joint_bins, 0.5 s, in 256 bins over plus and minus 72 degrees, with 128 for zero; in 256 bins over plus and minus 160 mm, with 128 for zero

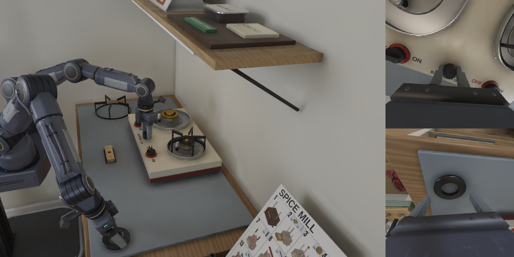R joints 36 34 -37 82 45 52 -101, 381 -620 52, 40 7 -91, -17 99 0, 98. L joints -36 79 -8 28 -9 84 -126, 584 -144 96, 1 0 -100, 31 -95 0, 30. Torso joints 474. Base. Camera 335 -1343 827, 31 81 -50, 94 -34 4

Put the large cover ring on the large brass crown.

128 128 128 128 128 128 128 226 128 127 130 130 127 127 118 101 128 128 128 128
